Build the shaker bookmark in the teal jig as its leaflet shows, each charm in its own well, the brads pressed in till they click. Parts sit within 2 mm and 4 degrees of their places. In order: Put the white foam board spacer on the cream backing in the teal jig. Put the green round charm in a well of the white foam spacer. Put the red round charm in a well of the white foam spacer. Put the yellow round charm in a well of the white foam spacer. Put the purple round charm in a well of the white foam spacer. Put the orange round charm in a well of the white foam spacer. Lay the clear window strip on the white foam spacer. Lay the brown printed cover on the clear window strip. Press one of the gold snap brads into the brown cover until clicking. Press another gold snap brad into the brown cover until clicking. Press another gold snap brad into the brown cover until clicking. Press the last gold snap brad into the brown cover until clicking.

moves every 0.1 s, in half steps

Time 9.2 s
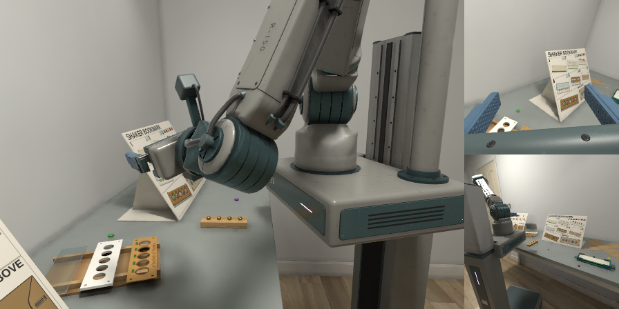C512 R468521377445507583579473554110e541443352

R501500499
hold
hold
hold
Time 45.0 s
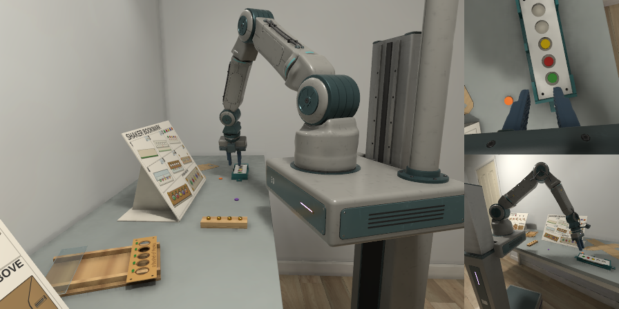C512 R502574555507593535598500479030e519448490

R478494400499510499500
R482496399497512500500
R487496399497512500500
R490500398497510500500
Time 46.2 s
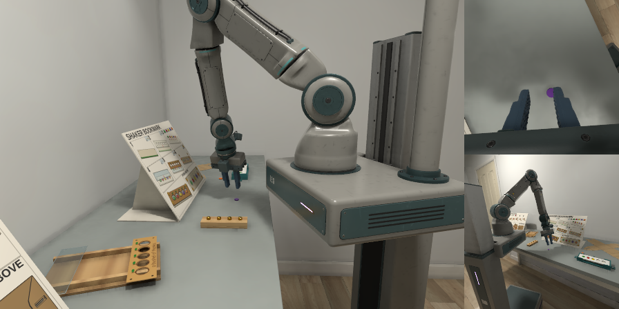C512 R500580492514595528590500457030e487442445

R506514470500504500500
hold
hold
hold
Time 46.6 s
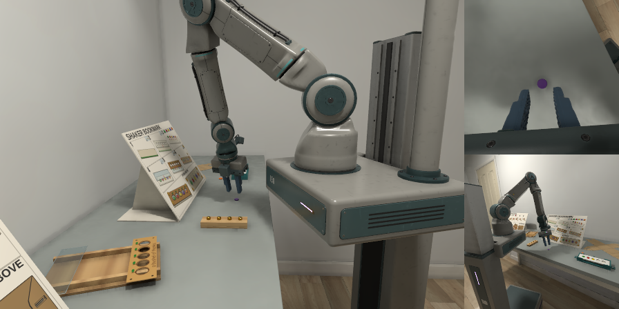C512 R501582488514595528589500455030e484444442

hold
R505512507
R509524517
R511528518
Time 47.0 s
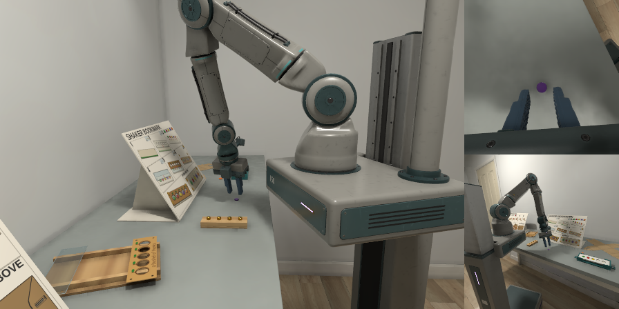C512 R502585490514595528589500455030e482447443

R509526514
R506522508
R503518506
R500510503
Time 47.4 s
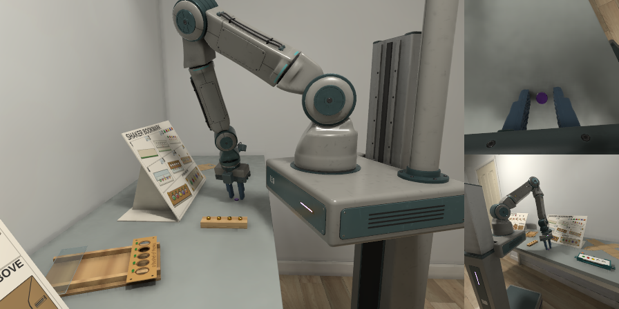C512 R503590492514595528589500455030e479453445

hold
hold
R500500500500500500483
hold
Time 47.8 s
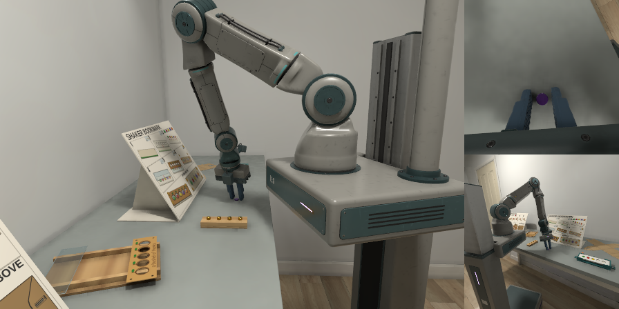C512 R503590492514595528589500455015e478454446

hold
hold
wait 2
R502478504
R501458514
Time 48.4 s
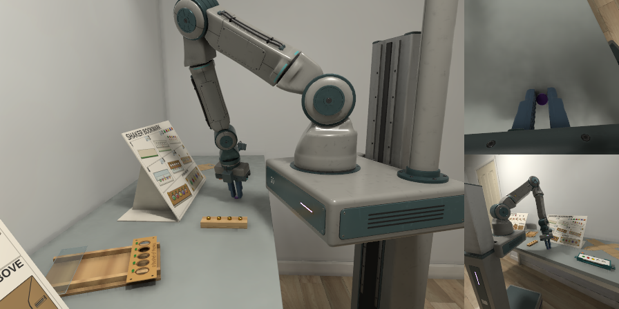C512 R503587493514595528589500455015e480452446

R503450541499496501500
R504452569497492500500
R506456587499492499500
R508464595500492500500
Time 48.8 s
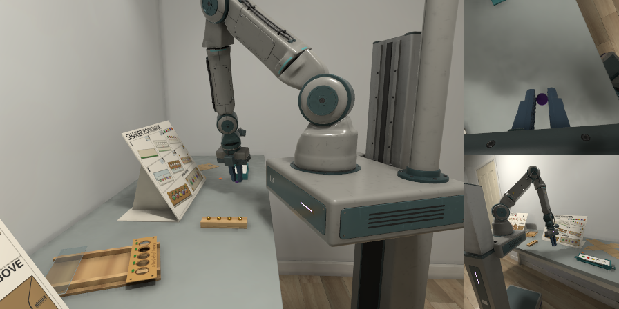C512 R504577508513595528591499460015e495440458

R505474597501492501500
R506484600501492501500
R507492602500492500500
R507496602500492500500e561518570
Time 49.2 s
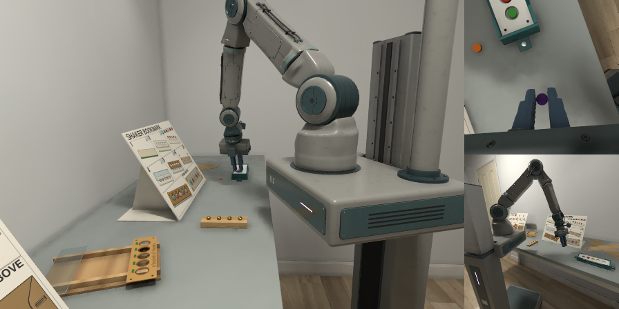C512 R506574530511595529594499465015e511439475

R507500602500492500500e555524564
R506502600500492500500e555528564
R507504602500492503500e554534563
R510506602500492503500
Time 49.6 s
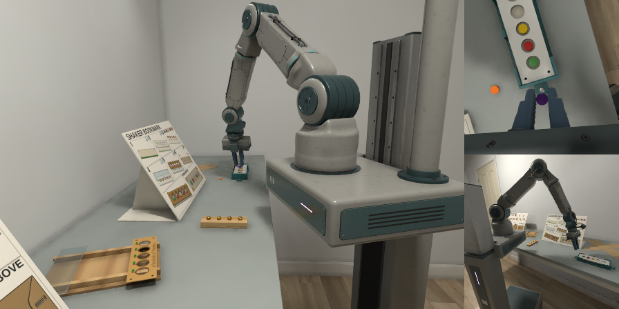C512 R507574553509595529596500471015e523445490

R508510600501492501500
R507512599501492501500
R505514595500492500500
R506514585500492500500
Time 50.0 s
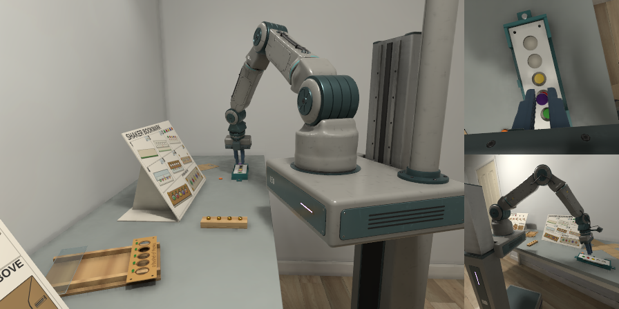C512 R509577574508595529597499477015e533457502

R504512564501494501500
R503510544
R502504521503498500500
hold
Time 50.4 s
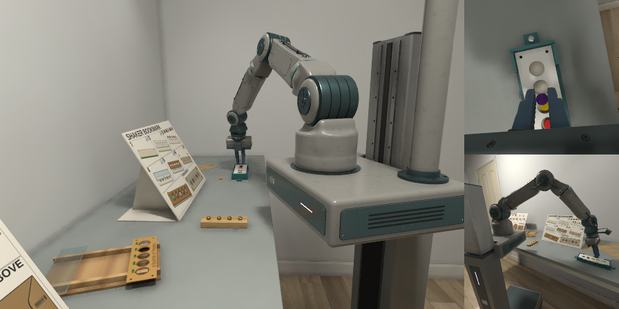C512 R510579582507595530598500480015e536464507

hold
R499500499
R499502501
R502512510
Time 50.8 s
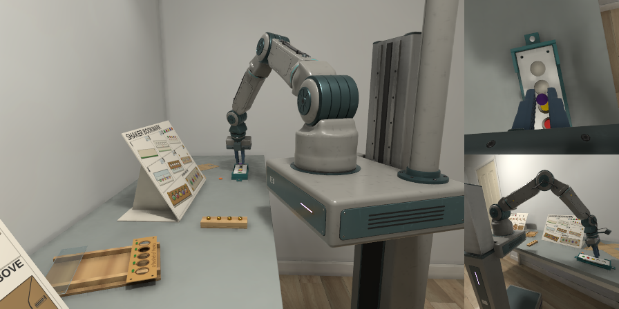C512 R510579582506595531598500480015e536464507

R504522517
R502526515
R502520507
R500510503
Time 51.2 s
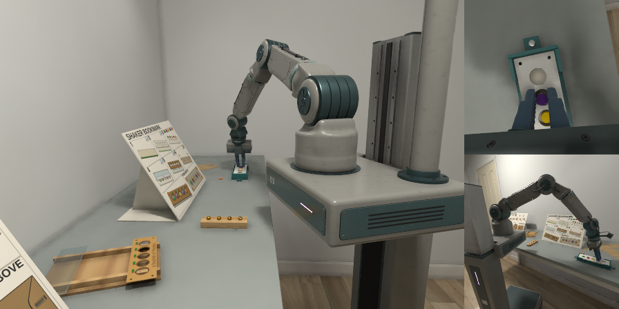C512 R510583585507595531598500480015e536469509

hold
hold
hold
R501498499500500500508
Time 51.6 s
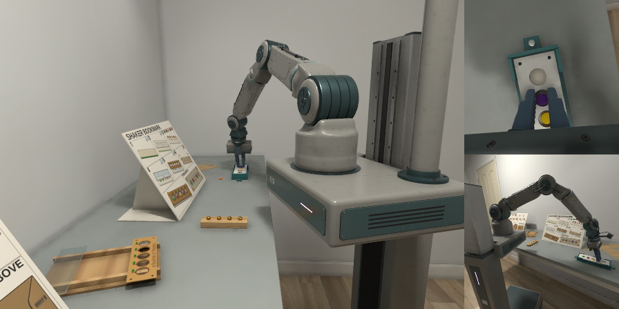C512 R510584585506595531598500480017e536470509

hold
R499496499
R494480495
R487462482500500500507
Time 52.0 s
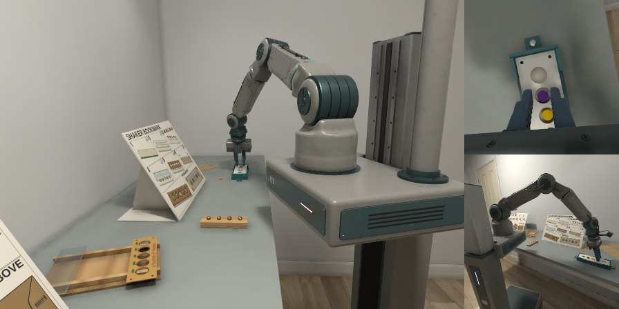C512 R509581584507595531598500480030e536468508

R467464456501496499500
R446478434503494500500
R436494422503494500500
R436506416503494500500
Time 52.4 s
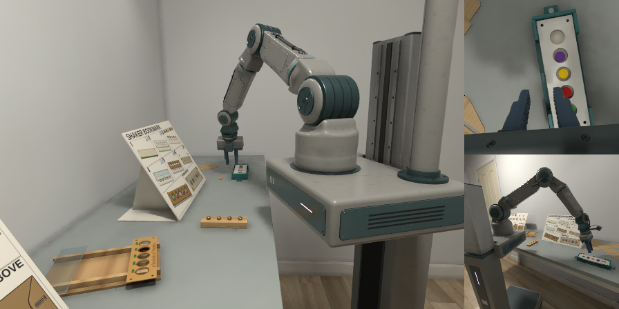C512 R498577569505594533599500484030e528459501

R440516420501494499500
R443520429501494499500
R457520447503494500500
R472514463
